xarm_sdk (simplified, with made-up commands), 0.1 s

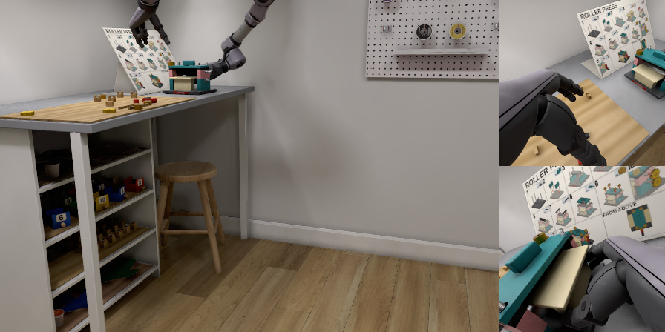R 254 -242 853, 2 87 -49, 100 -2 0, 78, tips 15 2 124, 25 95 126, 5 95 126, -12 43 56, -28 40 50. L 160 200 1010, -12 -41 -90, -98 22 3, 96, tips 15 10 124, 26 -104 125, 5 -104 126, -11 -40 66, -27 -38 59. Base. Camera -810 1622 998, 39 -89 -24, -92 -40 -1
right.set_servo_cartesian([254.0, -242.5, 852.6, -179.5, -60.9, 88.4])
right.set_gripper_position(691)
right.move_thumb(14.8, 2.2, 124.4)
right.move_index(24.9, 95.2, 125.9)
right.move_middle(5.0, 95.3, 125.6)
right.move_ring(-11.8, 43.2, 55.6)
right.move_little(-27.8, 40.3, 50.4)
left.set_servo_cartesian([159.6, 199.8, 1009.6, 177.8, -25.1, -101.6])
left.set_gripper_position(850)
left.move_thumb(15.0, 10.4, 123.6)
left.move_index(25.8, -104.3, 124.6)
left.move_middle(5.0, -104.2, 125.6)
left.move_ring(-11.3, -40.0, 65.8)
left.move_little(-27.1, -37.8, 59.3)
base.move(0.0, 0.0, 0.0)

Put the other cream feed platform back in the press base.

right.set_servo_cartesian([254.0, -241.8, 847.7, -179.5, -60.8, 88.4])
right.set_gripper_position(559)
right.move_thumb(16.4, 23.1, 123.8)
right.move_index(24.1, 85.7, 126.9)
right.move_middle(5.0, 85.2, 125.5)
right.move_ring(-11.6, 42.8, 56.0)
right.move_little(-27.5, 39.9, 50.8)
left.set_servo_cartesian([160.0, 199.9, 1009.7, 177.9, -25.2, -101.5])
left.move_thumb(15.2, 11.1, 123.3)
left.move_index(25.9, -104.6, 125.4)
left.move_middle(5.0, -103.5, 125.7)
left.move_ring(-11.5, -40.3, 65.3)
left.move_little(-27.3, -37.7, 59.4)
base.move(-0.2, -0.2, 0.0)
